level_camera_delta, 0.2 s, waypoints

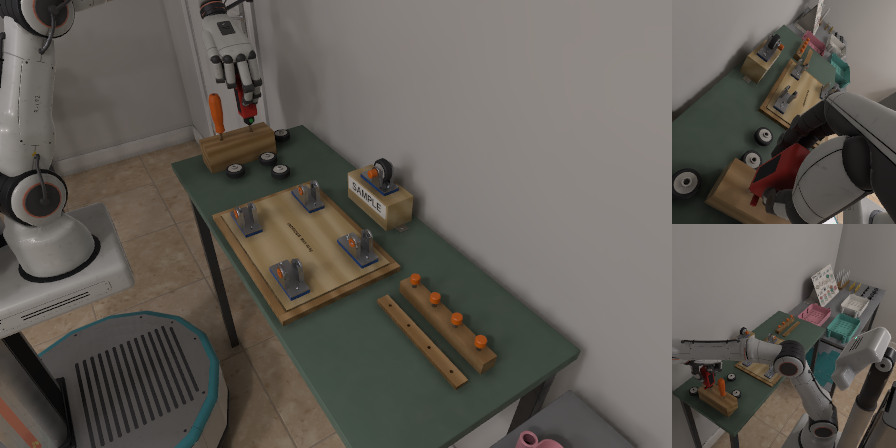R -252 489 1165, 0 100 -1, 51 0 -86, 36, tips 22 37 176, 33 94 178, 8 95 178, -14 57 89, -30 56 80. Base. Camera 665, -2 62 78, 100 3 0

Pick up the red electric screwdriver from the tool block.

R500489501500500500485t502530491i498485496m500484494r500500496l500501497
